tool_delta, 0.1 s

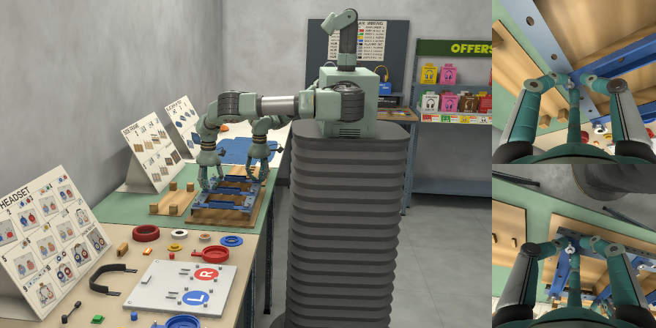R 61 636 1920, 0 100 -1, -36 0 -93, 22, tips 0 -18 146, 16 9 147, -16 11 146. L -137 636 1803, 0 100 0, 99 0 -11, 22, tips 0 19 147, 16 -9 146, -17 -9 147. Base. Camera 702, 0 29 96, 100 -1 0

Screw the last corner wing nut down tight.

R497502500501500545499t500499500i500500499m499497499 L497500500500500537498t500500500i499502499m502498500
